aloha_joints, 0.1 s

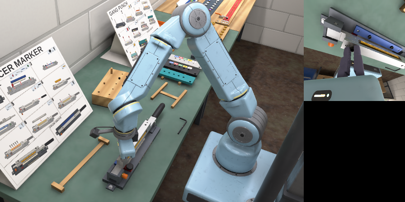R joints 5 36 55 120 -57 53 -156, 402 249 947, 1 0 -100, 63 -77 1, 8. Torso joints 519. Base. Camera 85 862 1717, 28 -73 -62, -90 -42 9
[0.082, 0.632, 0.962, 2.096, -0.998, 0.933, -2.724, 0.11, 0.519, 0.000, 0.000, 0.000]

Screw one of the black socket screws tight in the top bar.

[0.039, 0.594, 0.891, 2.102, -0.915, 0.884, -2.370, 0.00, 0.519, 0.000, 0.000, 0.000]
